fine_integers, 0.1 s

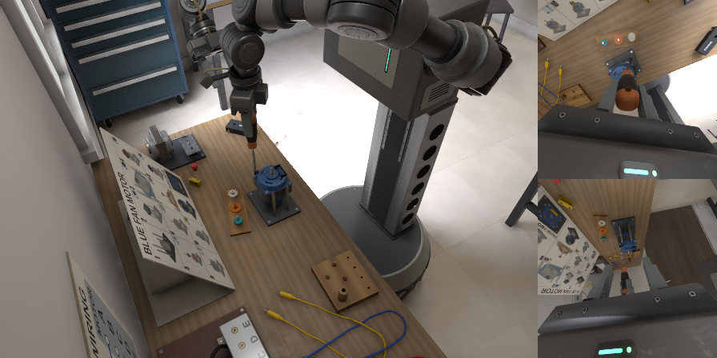R 448 -190 278, 0 69 -73, -100 0 0, 51. L 488 11 273, 0 0 -100, -68 -73 0, 32. Base. Camera 819 681 895, -33 -59 -74, -85 53 -5
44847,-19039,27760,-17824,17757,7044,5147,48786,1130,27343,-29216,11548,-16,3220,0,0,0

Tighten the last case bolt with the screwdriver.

44836,-19046,27749,-17825,17755,7045,5147,48691,1074,27316,-31105,4350,-28,21,1,-1,1
